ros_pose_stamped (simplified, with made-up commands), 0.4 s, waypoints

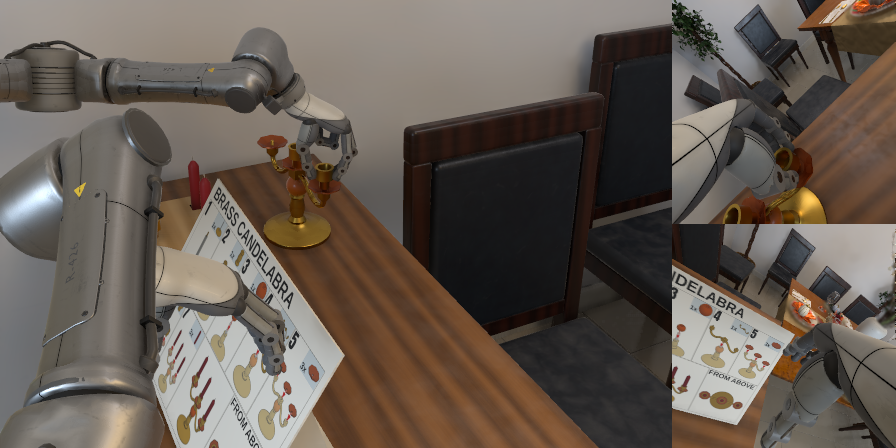R 511 -137 289, 1 0 -100, 100 0 1, 104, tips 9 -10 133, 25 112 135, 7 113 135, -11 113 131. L 769 417 181, -1 1 -100, -100 2 1, 25, tips 15 -28 134, 26 -69 135, 7 -70 135, -11 -45 63. Base. Camera 481 -720 806, 22 82 -53, 97 -25 2
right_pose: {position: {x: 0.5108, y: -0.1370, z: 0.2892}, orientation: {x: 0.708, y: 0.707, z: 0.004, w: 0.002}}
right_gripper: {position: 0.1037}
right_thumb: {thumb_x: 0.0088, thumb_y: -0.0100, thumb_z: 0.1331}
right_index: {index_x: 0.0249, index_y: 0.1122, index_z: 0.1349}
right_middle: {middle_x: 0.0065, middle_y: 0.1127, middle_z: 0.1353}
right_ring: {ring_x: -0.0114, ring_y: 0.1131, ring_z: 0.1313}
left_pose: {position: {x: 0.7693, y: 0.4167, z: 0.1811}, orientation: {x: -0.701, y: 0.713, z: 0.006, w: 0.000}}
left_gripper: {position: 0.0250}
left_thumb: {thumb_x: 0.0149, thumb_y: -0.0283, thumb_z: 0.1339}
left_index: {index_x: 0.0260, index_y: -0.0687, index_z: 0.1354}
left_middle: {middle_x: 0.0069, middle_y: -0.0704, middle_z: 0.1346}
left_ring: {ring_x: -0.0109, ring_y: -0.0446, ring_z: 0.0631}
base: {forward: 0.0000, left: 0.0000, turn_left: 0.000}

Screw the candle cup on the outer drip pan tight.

right_pose: {position: {x: 0.5112, y: -0.1368, z: 0.2890}, orientation: {x: 0.708, y: 0.707, z: 0.003, w: 0.002}}
left_pose: {position: {x: 0.7702, y: 0.4176, z: 0.1806}, orientation: {x: -0.394, y: 0.919, z: 0.003, w: -0.001}}
left_gripper: {position: 0.0104}
left_thumb: {thumb_x: 0.0157, thumb_y: -0.0397, thumb_z: 0.1311}
left_index: {index_x: 0.0251, index_y: -0.0636, index_z: 0.1342}
left_middle: {middle_x: 0.0068, middle_y: -0.0673, middle_z: 0.1334}
left_ring: {ring_x: -0.0109, ring_y: -0.0462, ring_z: 0.0603}
base: {forward: 0.0000, left: 0.0001, turn_left: 0.001}
